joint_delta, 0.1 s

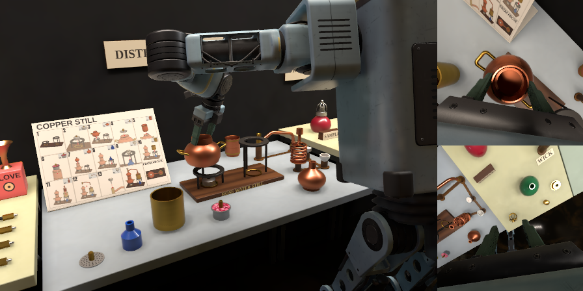R joints 105 38 -70 97 -88 110 -121, 483 -203 1126, 0 0 -100, 0 -100 0, 50. L joints 86 94 -90 127 58 -72 89, 344 500 934, 22 26 -94, 75 -66 0, 72. Torso joints 483. Base. Camera -722 577 1257, 94 -12 -31, -13 -99 -4

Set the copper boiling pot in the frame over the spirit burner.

R500501500501500500501500 L486469493502479503531490 B500500500
